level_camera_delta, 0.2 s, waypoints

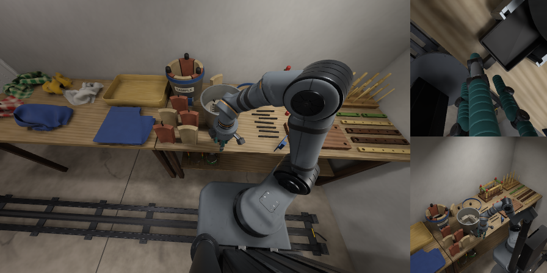R 84 628 356, 1 100 7, 6 -7 100, 47. Base. Camera 675, 0 84 54, 100 0 0

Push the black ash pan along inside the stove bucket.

R500513483511500499462 B500500500
